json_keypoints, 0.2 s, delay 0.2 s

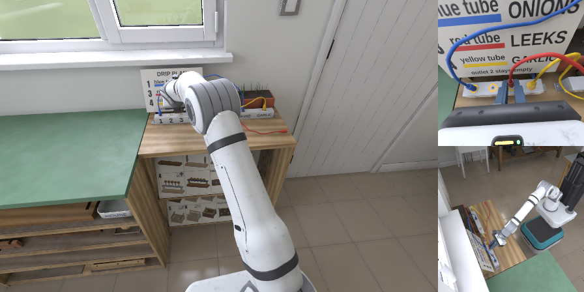R 845 160 79, 69 -5 -72, -7 -100 1, 12. Camera 6 134 566, 73 -14 -66, -19 -98 0
{"arm": {"points": [762.1, 166.1, 166.1, 845.8, 175.6, 79.1, 843.5, 143.5, 79.3]}}

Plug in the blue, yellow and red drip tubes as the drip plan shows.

{"arm": {"points": [762.2, 165.4, 159.7, 845.4, 168.6, 72.8, 843.9, 148.7, 72.9]}}
